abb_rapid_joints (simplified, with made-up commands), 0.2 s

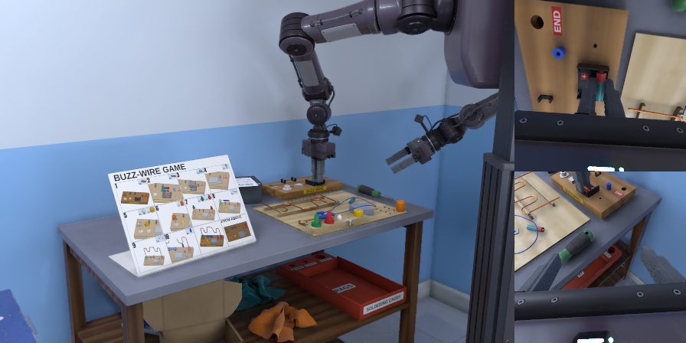R joints 64 11 -113 71 -6 14 60, 447 186 88, 1 84 -54, 100 -1 0, 110. L joints 65 69 -100 86 -55 -6 55, 415 428 48, 1 -1 -100, -77 -64 -1, 10. Torso joints 738. Base. Camera -1231 496 459, 97 8 -23, 8 -100 0
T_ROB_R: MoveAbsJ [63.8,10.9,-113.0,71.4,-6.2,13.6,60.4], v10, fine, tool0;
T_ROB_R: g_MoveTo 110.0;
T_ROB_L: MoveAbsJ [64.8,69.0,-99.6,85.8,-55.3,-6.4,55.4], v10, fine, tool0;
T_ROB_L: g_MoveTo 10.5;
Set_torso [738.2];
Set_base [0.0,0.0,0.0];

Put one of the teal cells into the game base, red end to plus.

T_ROB_R: MoveAbsJ [63.7,10.4,-112.9,70.6,-6.4,13.9,60.5], v20, fine, tool0;
T_ROB_L: MoveAbsJ [63.3,67.2,-100.1,83.0,-53.6,-5.8,54.5], v60, fine, tool0;
T_ROB_L: g_MoveTo 0.0;
Set_base [-0.1,0.1,0.0];
